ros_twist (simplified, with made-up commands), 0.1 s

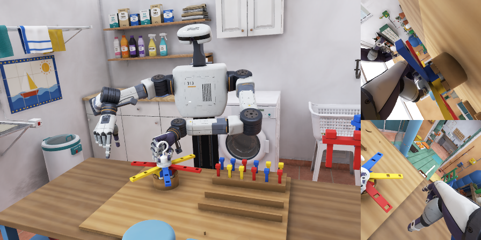R 624 -320 163, 0 3 -100, 100 0 0, 70, tips 15 -11 123, 15 104 124, 6 43 75, -10 40 66, -22 39 59. L 620 -121 118, 93 32 -17, -31 95 8, 11, tips 15 -29 123, 15 -65 125, 7 -45 62, -10 -43 56, -22 -42 51. Base. Camera 1635 104 570, -95 -14 -28, -12 99 -8

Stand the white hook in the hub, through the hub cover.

right_twist: {linear: {x: 0.000, y: 0.000, z: 0.000}, angular: {x: 0.00, y: 0.00, z: 0.00}}
right_gripper: {position: 0.071}
right_thumb: {thumb_x: 0.000, thumb_y: 0.000, thumb_z: 0.000}
right_index: {index_x: 0.000, index_y: 0.000, index_z: 0.000}
right_middle: {middle_x: 0.000, middle_y: 0.000, middle_z: 0.000}
right_ring: {ring_x: 0.000, ring_y: 0.000, ring_z: 0.000}
right_little: {little_x: 0.000, little_y: 0.000, little_z: 0.000}
left_twist: {linear: {x: -0.002, y: 0.008, z: 0.001}, angular: {x: -0.02, y: -0.02, z: -0.51}}
left_gripper: {position: 0.000}
left_thumb: {thumb_x: -0.010, thumb_y: 0.078, thumb_z: 0.019}
left_index: {index_x: -0.010, index_y: -0.081, index_z: 0.020}
left_middle: {middle_x: 0.000, middle_y: 0.000, middle_z: 0.000}
left_ring: {ring_x: 0.000, ring_y: 0.000, ring_z: 0.000}
left_little: {little_x: 0.000, little_y: 0.000, little_z: 0.000}
cmd_vel: {linear: {x: 0.000, y: 0.000}, angular: {z: 0.00}}
